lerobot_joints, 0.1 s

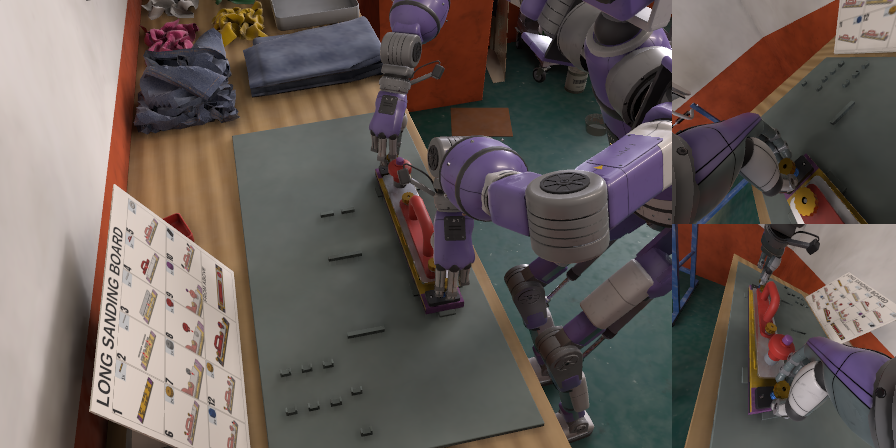R joints 139 71 -129 125 89 -33 -8, 425 -187 65, 0 0 -100, 54 84 0, 23, tips 15 27 124, 24 65 126, 6 65 126, -10 40 66. L joints 127 35 -114 121 75 -105 163, 431 180 67, 0 0 -100, -22 -98 0, 23, tips 15 -27 125, 24 -65 125, 6 -64 126, -10 -40 66. Torso joints 396. Base. Camera 695 855 915, -9 -71 -70, -98 19 -7
{"right_j1.pos": 138.8, "right_j2.pos": 70.8, "right_j3.pos": -128.9, "right_j4.pos": 124.6, "right_j5.pos": 88.8, "right_j6.pos": -33.0, "right_j7.pos": -7.6, "right_grip.pos": 24, "right_thumb_x.pos": 15.0, "right_thumb_y.pos": 26.9, "right_thumb_z.pos": 124.2, "right_index_x.pos": 23.9, "right_index_y.pos": 65.1, "right_index_z.pos": 125.7, "right_middle_x.pos": 5.8, "right_middle_y.pos": 65.3, "right_middle_z.pos": 125.9, "right_ring_x.pos": -9.8, "right_ring_y.pos": 40.2, "right_ring_z.pos": 65.9, "left_j1.pos": 126.7, "left_j2.pos": 34.9, "left_j3.pos": -113.9, "left_j4.pos": 120.9, "left_j5.pos": 74.7, "left_j6.pos": -105.4, "left_j7.pos": 163.2, "left_grip.pos": 24, "left_thumb_x.pos": 15.5, "left_thumb_y.pos": -27.0, "left_thumb_z.pos": 124.6, "left_index_x.pos": 23.5, "left_index_y.pos": -65.0, "left_index_z.pos": 125.5, "left_middle_x.pos": 6.2, "left_middle_y.pos": -64.4, "left_middle_z.pos": 125.8, "left_ring_x.pos": -9.9, "left_ring_y.pos": -40.1, "left_ring_z.pos": 66.0, "t1.pos": 395.7, "forward.pos": 0.0, "left.pos": 0.0, "turn_left.pos": 0.0}

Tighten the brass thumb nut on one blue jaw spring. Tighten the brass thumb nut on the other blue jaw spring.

{"right_j1.pos": 137.0, "right_j2.pos": 71.6, "right_j3.pos": -126.3, "right_j4.pos": 124.9, "right_j5.pos": 88.2, "right_j6.pos": -34.2, "right_j7.pos": -7.1, "right_grip.pos": 6, "right_thumb_x.pos": 15.0, "right_thumb_y.pos": 31.0, "right_thumb_z.pos": 124.2, "right_index_x.pos": 23.9, "right_index_y.pos": 61.6, "right_index_z.pos": 125.2, "right_middle_x.pos": 5.8, "right_middle_y.pos": 63.8, "right_middle_z.pos": 125.4, "right_ring_x.pos": -9.8, "right_ring_y.pos": 39.9, "right_ring_z.pos": 65.8, "left_j1.pos": 127.2, "left_j2.pos": 34.8, "left_j3.pos": -114.0, "left_j4.pos": 121.2, "left_j5.pos": 74.7, "left_j6.pos": -105.3, "left_j7.pos": 162.9, "left_grip.pos": 6, "left_thumb_x.pos": 14.5, "left_thumb_y.pos": -26.9, "left_thumb_z.pos": 124.5, "left_index_x.pos": 23.5, "left_index_y.pos": -59.9, "left_index_z.pos": 125.5, "left_middle_x.pos": 6.2, "left_middle_y.pos": -61.0, "left_middle_z.pos": 125.3, "left_ring_x.pos": -9.9, "left_ring_y.pos": -40.4, "left_ring_z.pos": 65.8, "t1.pos": 394.1, "forward.pos": 0.0, "left.pos": 0.0, "turn_left.pos": 0.0}
